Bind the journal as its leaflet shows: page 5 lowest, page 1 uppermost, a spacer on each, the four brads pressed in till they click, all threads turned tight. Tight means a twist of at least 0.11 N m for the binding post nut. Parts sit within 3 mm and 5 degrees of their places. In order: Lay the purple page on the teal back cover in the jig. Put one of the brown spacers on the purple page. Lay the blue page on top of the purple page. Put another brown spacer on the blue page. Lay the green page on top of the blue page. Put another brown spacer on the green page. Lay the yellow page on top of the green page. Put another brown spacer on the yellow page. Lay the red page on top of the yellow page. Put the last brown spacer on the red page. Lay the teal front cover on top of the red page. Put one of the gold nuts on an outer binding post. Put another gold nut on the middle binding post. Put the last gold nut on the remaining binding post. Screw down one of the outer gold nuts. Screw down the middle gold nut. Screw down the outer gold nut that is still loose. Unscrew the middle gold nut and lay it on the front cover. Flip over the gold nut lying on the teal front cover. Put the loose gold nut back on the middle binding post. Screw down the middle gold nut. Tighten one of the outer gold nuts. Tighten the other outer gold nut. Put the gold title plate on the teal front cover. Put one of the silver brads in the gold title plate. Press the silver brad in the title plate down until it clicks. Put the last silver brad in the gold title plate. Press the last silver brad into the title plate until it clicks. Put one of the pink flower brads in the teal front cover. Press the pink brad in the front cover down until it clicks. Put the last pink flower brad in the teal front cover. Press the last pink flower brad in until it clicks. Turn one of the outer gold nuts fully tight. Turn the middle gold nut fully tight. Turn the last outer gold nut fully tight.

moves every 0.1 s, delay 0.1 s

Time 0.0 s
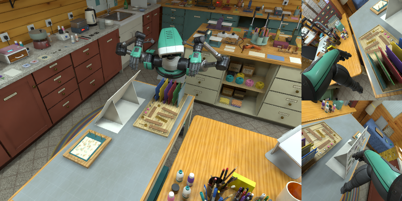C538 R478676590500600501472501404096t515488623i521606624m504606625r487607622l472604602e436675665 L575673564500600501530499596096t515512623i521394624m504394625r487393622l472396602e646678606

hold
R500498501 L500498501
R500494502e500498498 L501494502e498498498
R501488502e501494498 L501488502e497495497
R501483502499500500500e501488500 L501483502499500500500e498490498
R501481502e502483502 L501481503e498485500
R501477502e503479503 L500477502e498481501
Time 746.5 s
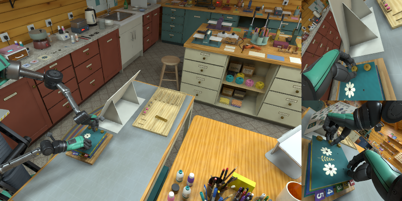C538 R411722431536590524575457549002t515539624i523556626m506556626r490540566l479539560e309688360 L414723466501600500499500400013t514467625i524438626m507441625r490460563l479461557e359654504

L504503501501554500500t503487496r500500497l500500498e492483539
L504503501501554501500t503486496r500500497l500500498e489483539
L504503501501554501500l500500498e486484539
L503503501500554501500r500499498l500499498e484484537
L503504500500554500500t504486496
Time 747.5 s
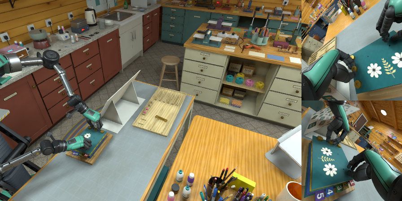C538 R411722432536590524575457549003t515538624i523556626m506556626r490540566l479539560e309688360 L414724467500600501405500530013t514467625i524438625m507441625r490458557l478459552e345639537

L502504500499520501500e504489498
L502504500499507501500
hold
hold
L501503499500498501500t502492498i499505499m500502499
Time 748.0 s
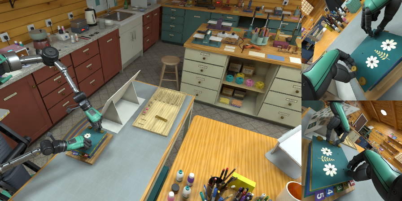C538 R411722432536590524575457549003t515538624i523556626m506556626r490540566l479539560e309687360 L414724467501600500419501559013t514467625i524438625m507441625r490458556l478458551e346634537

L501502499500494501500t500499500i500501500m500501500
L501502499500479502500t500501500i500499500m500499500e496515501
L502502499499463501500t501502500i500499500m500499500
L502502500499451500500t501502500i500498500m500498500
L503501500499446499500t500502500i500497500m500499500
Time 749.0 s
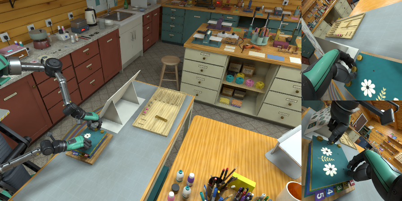C538 R411722431536590524575457549002t515539624i523556626m506556626r490540566l479539560e309688360 L414723467500600499419500441016t514469625i524438626m507439626r490460565l479461558e352648525

L501501500500444500500t501496499i500502500m500502499
L501502500500445500500t502491498i500503499m499503498r500500499l500500499e512514453
Rt500487503 L501502500500446501500t502486496i499504498m499504497r500500497l500500497
L500503500501463501500t502486496i499505498m499506498
L500504501501487501500r500500497l501499497
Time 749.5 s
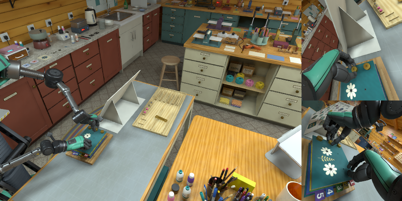C538 R411722431536590524575457549003t515538624i523556626m506556626r490540566l479539560e309688360 L414723466500600499498499400013t514468625i524439626m506440625r490460564l479461558e358655505

L502504502501516500500i499506498m500505498r500500497
L503503502500538500500i498507498l501499498
L503503502500550500500r500500497l500500498e494487538
L503503502500554500500
L503503501501554500500i499506498m500503499r500499497l500500498
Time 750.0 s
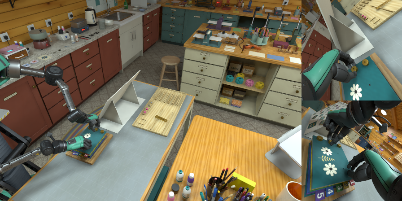C538 R411722431536590524575457549002t515539624i523556626m506556626r490540566l479539560e309688360 L414723467500600500455500411013t514467624i524439625m506441625r490460560l479460554e357653510

L503503501501554501500
L503503501500555501500e484482538
L503504501500555501500r500499498l500499499
L503504501500555500500
L503504501500554500500e485484525
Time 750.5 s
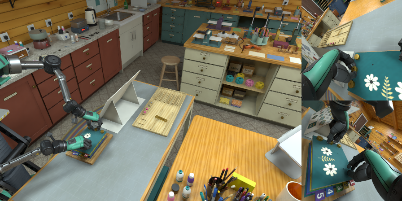C538 R411722432536590524575457549003t515539624i523556626m506556626r490540566l479539560e309687360 L414724467500600500402500483013t514467624i524439625m505441625r490458557l479459552e349645530

L502504501500550501500m501503499r499499499l500499499e491483517
Rt501487503 L502505500500545501500e498481508
L502505500500538501500t501491498i499505499m500502499e503481502
L502503500499522500500t500498500i500501500m500501500r501500500l500501500
L501502500499503500500t500501500i500499500m499500500l500501501
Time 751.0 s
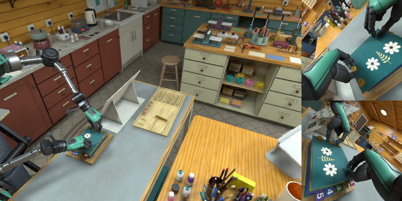C538 R411722432536590524575457549003t515538624i523556626m506556626r490540566l479539560e309687360 L414724467500600500416500555013t514468625i524439625m506441625r490457556l478458551e346636537

L501502500500480501500t500501500m500499500e495513502
L502502500499462501500t500502500i500498500m500498500
L502502501499451499500t500502500i500497500m500498500
L503500500499447498500t500506500i500494500m500493500r499501502l501500501
L503500499499446499500t501505500i500495500r499502504l500500503e517517472
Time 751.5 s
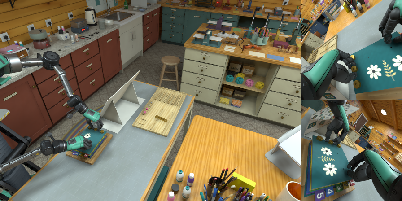C538 R411722431536590524575457549003t515539624i523556626m506556626r490540566l479539560e309688360 L413724467500600500400500509019t514471625i524435626m506438625r491458556l478459552e345642536

L502501499499445500500t501495500i500504500m501503500r499502510l501502508
L501502500500445500500t501492500m501505500r500501508
Rt500488503 L501502500500445500500m500506500e520516456
L501501500500446500500t500498500i500506500m500506500
L502501500500446500500t501499499i500501500
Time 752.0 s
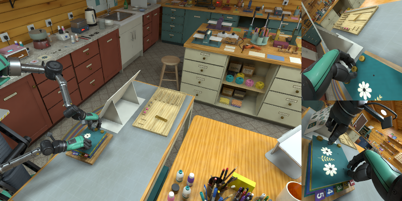C538 R411722431536590524575457549002t515539624i523556626m506556626r490540566l479539560e309688360 L414723467500600499434499425016t514469625i524437626m506439626r490460566l479461560e353650521

L501502500500445501500t501495499i499501500m500501500
Rt500487503 L501503500500448501500t502490498i499503499m500502498r500500499l500500499e509510454
L501503500501466501500t502486496i499506498m500503497r500500497l500500497
L502504500501490500500t503485495i499507497m500505497l501500497
L502504501500518500500t503488497i499507498r500500497
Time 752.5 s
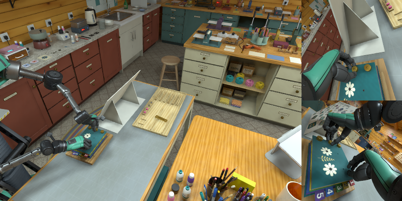C538 R411722431536590524575457549002t515539624i523556626m506556626r490540566l479539560e309687360 L414723466500600500503500400013t513467625i524438626m506441625r490460564l478461558e358656501

L503503502500539500500t503491497i499506498m500503499r500500497l501499497
L504503502500551500500t503490497i498507498e494488538
L504503501501554500500t502488497r500500497l500500498e492484540
L504503501501554501500t503486496i498507498m499503499r500499497l500500498e489483540
L504504501501554501500l500500498e486484539
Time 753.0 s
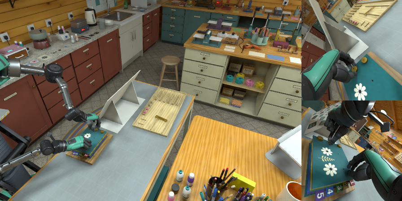C538 R410722432536590524575457549002t515539624i523556626m506556626r490540566l479539560e309687360 L414724467501600500437501422013t514467624i524438626m506442625r490460560l479460554e355652515

Rt500486503 L504504500500553501500i499508498r500499498l500499498e484484537
L503504500500553501500r500499498l500499498e483484534
L503504500500554501500e483484530
Rt500486502 L503504500500554501500e485484524
L502505500500549501500r499499499l500499499e490484517
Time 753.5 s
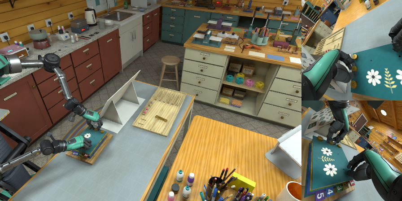C538 R411722432536590524575457549002t514539625i523556626m506556626r490540566l479539560e309688360 L414724467500600501400500503012t514467624i524438626m505442625r490458557l478459551e347644533

L501505500499544501500e498482508
L501505499499536501500e503483502
L502504500499521501500t502488497i499509497r500499500
L502504499500508501500
hold
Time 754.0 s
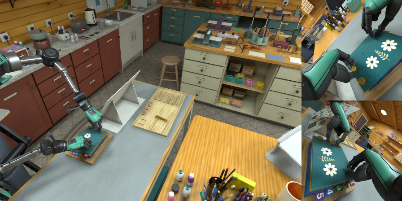C538 R411722432536590524575457549003t515538624i523556626m506556626r490540566l479539560e309688360 L414724467501600500419501558012t513466624i524438626m505441625r490457556l478458551e345636537

hold
Rt500486503 L501503500499498501500t504489497i498507498
L501502500499494501500t502495499i499503499m500502500
L501502500500479501500t500501500i501500500m500499500e496513501
Rt501487503 L502502500500462501500i500499500
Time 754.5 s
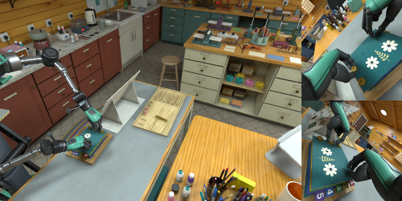C538 R411722432536590524575457549003t515538624i523556626m506556626r490540566l479539560e309688360 L414723467501600500416501555013t513467625i524438626m505441625r490457556l478458551e345636538

L502502500499450500500t500502500i500499500m500499499
L503501500499446499500t500502500i500498500m500499499
L503501500499445499500t500504500i500496500m500497500
L503501500499444499500t503498500i499502500m501499501r500503510l501503508e520517465
L503501500499444500500t503493500i499507500m501499501l501503509
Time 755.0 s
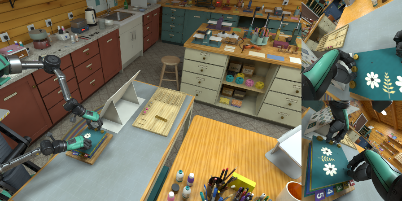C538 R411722431536590524575457549002t515539624i523556626m506556626r490540566l479539560e309688360 L414723467500600500403500475020t512471625i525434626m505437625r490457556l478459551e347646532

L502501500500444500500t502493500
L501502500500445500500t501499499i500508499e518516453
L501502501500445500500t502494498i499504498m500503499
L501502501500445500500t502490497i498506498m500505498r500500498l500499498
Rt500487502 L500503500500447501500t503486497i498506498m500506498r500500497l501500497
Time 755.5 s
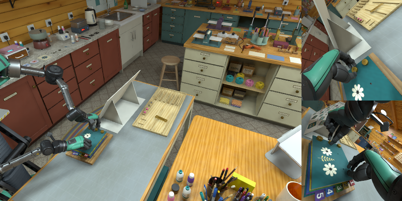C538 R411722431536590524575457549003t515539624i523556626m506556626r490540566l479539560e309688360 L414723467501600499455500411015t513469625i525440626m506437626r490460566l479461560e356653513

L500504500501464501500t502486496r500500497l501500497
L500506501501487501500i498508497r500500497l501499497
L501506502500516501500i498509497r500500497l501500497e500496511
L502505502500538500500r500500497l500500498e497491530
Rt499486503 L502505502500551500500r500500497l500500498e494488540
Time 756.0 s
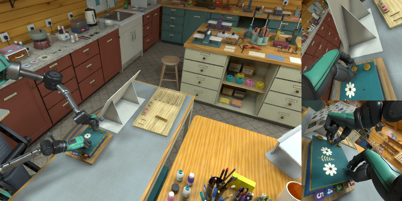C538 R411722431536590524575457549002t515539623i523556626m506556626r490540566l479539560e309688360 L414723466500600500489500401012t515466624i524439626m506440625r490460561l479461555e358657502

L502505502501555501500e490487542
L503505502501556501500r500499497l500499498e488485542
L503505502501556501500e485484541
L503505502500555501500e483484540
L502505502500555501500e482483536
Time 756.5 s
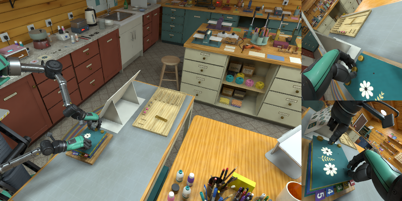C538 R410722432536590524575457549002t515539623i523556626m506556626r490540566l479539560e309688360 L414723467500600500415500447013t514468625i524440626m506440624r490459557l479460552e353650522

L502506502500556500500i499507497m500501499r500499499l500499499e482483532
L502506501500556500500
L501506501501551500500
L501505501501546501500i499506498m500501500r499498499l500499500e497481510
L501505501500539501500t501490498i499504499r500499500e502481504
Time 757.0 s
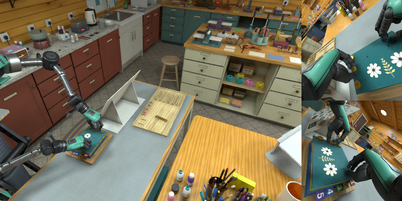C538 R411722432536590524575457549003t515539624i523556626m506556626r490540566l479539560e309687360 L414724467500600501405500533013t514468625i524440625m506440624r490458556l478459551e345642537

L502503501499523500500t500498500i499502500m500501500l500501500
Rt501487504 L502502501499504500500t500501500i499500500m500500499r500501500l500501500
L501502501500481500500t500502500i500499500r500501500e494514502
L501502501500463500500t500502500i500498500m500498500
L502501501499451499500t500503500i500498500m500498500
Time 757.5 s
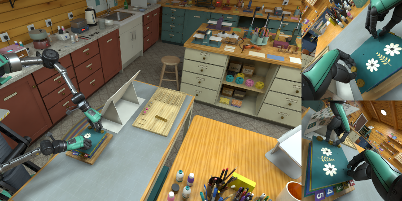C538 R411722431536590524575457549002t515539625i523556626m506556626r490540566l479539560e309688360 L414724466499600500409499542017t514470625i524438626m506438624r490458556l478459551e345639538

Rt500487502 L503500501499447498500t501506499i500494499m500494500r500501502l501500501e511517481
L502500499499446499500i500494499r500501504l501501503
L502501499500446499500t501494500i499504500m500500502r500501509l501502508e521515465
Rt500486502 L501502499500446500500t501494500i499504500m500503501
L501501500500447500500i500505500
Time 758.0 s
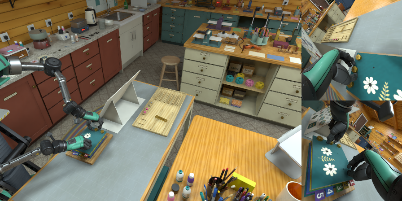C538 R411722431536590524575457549002t515539624i523556626m506556626r490540566l479539560e309688360 L414723467500600499411500454022t515471625i524435626m506433625r490460563l479461557e349648528

L501502500500447500500t500499500i500505500m500505500l500500502e516515455
L501502500500446501500m500505500
L501502499500446501500i500501500m500505500
L500503499500449501500m500505500
Rt499487503 L500504500500467500500m500505500
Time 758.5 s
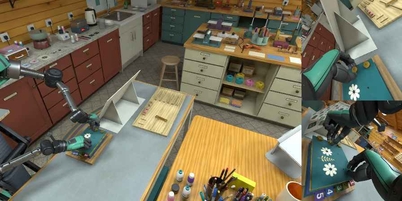C538 R411722432536590524575457549003t515538624i523556626m506556626r490540566l479539560e309687360 L414723467500600499484499401016t514470625i524439626m506440625r490460566l479461560e356656508

L501504500500491500500t501496499i499504499m500501499
L503504501500519500500t501492498i499506498m500502498r500500499l500500498e500495513
L504503501501540500500t501490497i499507498r500500497l501500497e498490529
L504503501501551501500t501492498m500502499e494487539
Rt500486502 L504503501500554501500t502491498m500503499r500500497l501499497e491486541
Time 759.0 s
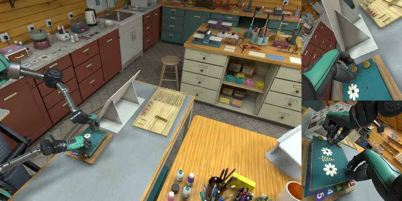C538 R410722432536590524575457549002t514539624i523556626m506556626r490540566l479539560e309688360 L414723467501600500478500402013t514468624i524439626m506442625r490460564l479461558e357656507

L504503501500554501500t502490497i499507498r500500497e488485541
L503503500500553500500t502489497i498508498m500504498l500500498e486484539
L503503500500553500500r500500497l500500498
L503503500500554501500t502490497i498507498l500500498
L502503500500554501500t502492498i499506498m500502499r500499497l500499498
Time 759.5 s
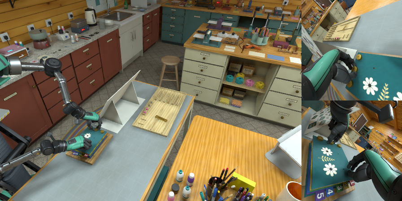C538 R411722432536590524575457549003t514538624i523556626m506556626r490540566l479539560e309688360 L414724467500600500409500458013t514468624i524439626m506442625r490460560l479461554e350648527

L502504500500553501500t502491498l500499498e487483523
L501504500500549501500t503490497i499507498m500503499e493481515
Rt501487503 L501504499500544501500t502489497i499508497r499499499l500499499e499482507
L501504499500536501500r499499499l500499499e503483502
L501504499500521500500t502490497i498509497m499505498
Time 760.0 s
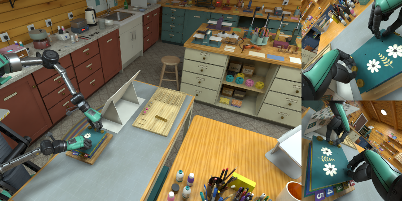C538 R411722432536590524575457549003t515538624i523556626m506556626r490540566l479539560e309688360 L414724467500600500412500548012t514467624i524439626m506442625r490459557l478459552e344640538

Rt500488503 L501504500500508500500i498508498r500499499
hold
hold
L501502500500498501500t503491498m500503499
L501501500500494502500t501496499i499503499m500502499
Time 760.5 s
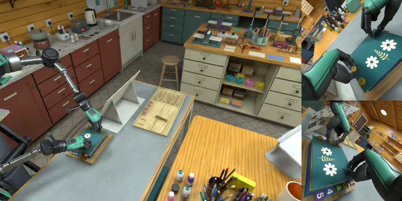C538 R411722431536590524575457549003t515539624i523556626m506556626r490540566l479539560e309688360 L414724467501600500419501559012t514467624i524439626m505442625r490458556l478458551e345637538

L501502500499479502500t500501500i500499500m500500499e496513500
L501502500499463501500t500501500m500499500
Rt500488503 L502501500499451499500t501502500i500499500m500499500
L503501500500446499500t501502500i500498500m500499500
L503501500499444499500t500504500i500496500m500498499e517518472
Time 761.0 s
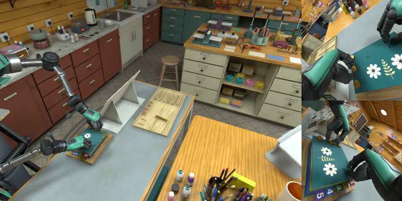C538 R411722431536590524575457549002t515539624i523556626m506556626r490540566l479539560e309687360 L413723467500600500401500512017t514469624i524437626m505438626r490458556l478458551e344643537

L503501500499444499500t501499501i500502500m501500500r500502509l501502508
L503501501500444499500t501495500i499507499m501500500r500502510l501503509
L502502500500444500500m501499500e520518455
L502501500500445500500t501498500i500503500m500501500
L502501500500445500500t502495499i499503499m500503499l500499500
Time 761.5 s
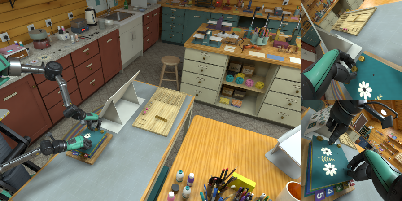C538 R411722431536590524575457549002t515539624i523556626m506556626r490540566l479539560e309688360 L414723466501600499432499427016t514468625i524439626m506437625r490460566l479461560e352652522

L500502501500445501500t502490497i499505498m500505498r500500497l500500498e512513452
L500503501500447501500t502488496i499506498m500505498l501500497
Rt500487502 L500504501501465501500r500500497l501500497
L501506501501488501500t501495499i499505499m500500501r500500497l501499497
L502507501501516501500i499503499m500501500r500500497
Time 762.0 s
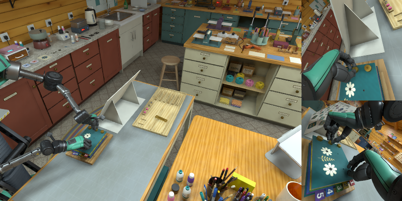C538 R411722431536590524575457549002t515539624i523556626m506556626r490540566l479539560e309688360 L414722466501600500503500400005t515461622i524441625m506442624r490460563l479461557e357657502

L503507501500538501500t500498500r500500497l500500498
Rt499486503 L503507502500551501500t501497499i499504499m500502499l500500498e493490540
L503507502500555500500t501496499r500499498e491486543
Rt500486503 L503507501501555500500e488485542
L502508501501555501500i499503499m500503499r500499498l500499498e485485541
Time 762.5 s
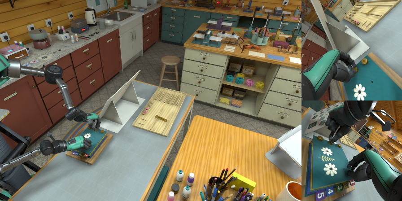C538 R410722432536590524575457549002t514539624i523556626m506556626r490540566l479539560e309688360 L414722467501600500440500420005t514461622i523443625m506441624r490459559l479460553e355654515

L502508501501556501500e483484539
L502508502501556501500r500499498e482484536
L501509502501556501500t503494498l500499499e482484531
L501509502501555501500r499499499e485484525
L501509502501552501500r499499499e489485518
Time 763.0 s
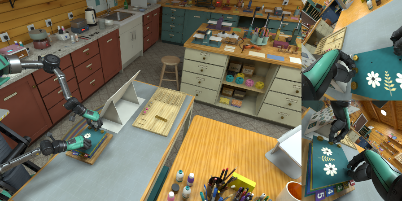C538 R410722432536590524575456549002t515539624i523556626m506556626r490540566l479539560e309688360 L414722466500600500400500500005t514462623i523444624m506441624r490458557l478459551e346646533

Rt501486503 L500510502501547501500e496484510
L500509502500539500500t502495499m500502499e501484504
L501508502t501500500i500497500m500498500r500501502l500501501
L501507502500502500500t501508502i501491501m500493501r500501503l501501503
L500507502500479501500t501513502i501489501m500490501r500501506l501502507e496515500
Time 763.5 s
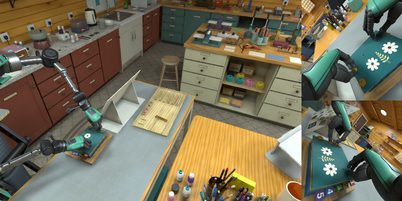C538 R411722432536590524575457549002t515539624i523556626m506556626r490540566l479539560e309688360 L414722466500600500417501556005t514462623i523443624m506441624r490458556l478459551e345638538

L501507502500461500500t501514502i501490501r500501505
L500506502499450499500t501516502i500495500
L503502500499447498500t501510501i500499500r500500502l500500502
L502500499499447499500t500501500r500500502l500500502e517517471
L502501499500447499500t500494500i500503500m500503500r500500503
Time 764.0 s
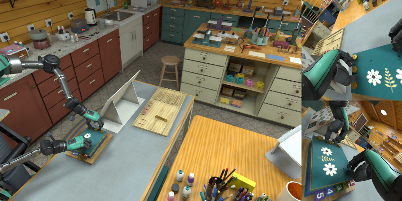C538 R411722431536590524575457549003t515539624i523556626m506556626r490540566l479539560e309688360 L414723467500600499400500496031t515478624i524431625m506432625r490459563l479461558e345646534

L501501500500446499500t500493500i500505500m500505500
L501502500500446500500t500494500i500505500m500505500e519517456
Rt500486503 L500502500500446500500t500495500i500505500m500505500
L501501499501447500500t500496500i500505500m500505500
L500502500501447501500t500495500i500505500m500505500
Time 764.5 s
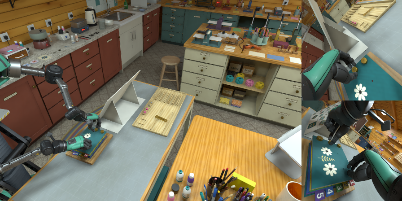C538 R411722431536590524575457549003t515538624i523556626m506556626r490540566l479539560e309688360 L414723467501600499451500413017t515470625i524438626m506438625r490459566l478461560e354654516

L501503500500450501500t500500499i500501500m500505500e509508455
L501504500500469501500t500498499i499502499m500501499
L502505500500493500500t501493498i499505498m500501499r500500499l500500499
Rt500487503 L502505501500522500500t502489498i499507498m500503498r500500497l501500497
L503504501500542500500t502488497i499509498m500505498
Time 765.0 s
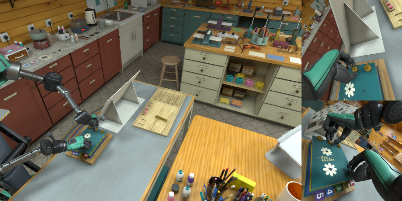C538 R411722431536590524575457549003t515538624i523556626m506556626r490540566l479539560e309688360 L414723466501600500500500400014t515468624i524438626m506441625r490459565l478461559e357658501

L503504502500552500500r500500497l501499497
L503504501501554500500r500500497l501500497e491486542
L503504501501555501500i498508497l501500498e489483541
L504504500501555501500r500500497l500500498e486482540
L503504500500555501500e483483538
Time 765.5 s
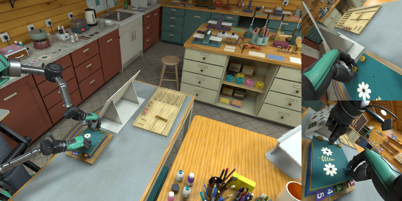C538 R410722432536590524575457549002t515539624i523556626m506556626r490540566l479539560e309688360 L414723467500600500423500436012t514467624i525440626m507441625r490460561l479461555e353653520

L502505500500555501500i498507498r500499497l500500498e482483535
L502505500500556501500e483483531
L502505500500555500500t503488497m499504499r500499498l500499498e486483524
L501505500500551500500e491484517
L500506500500546501500e499480508
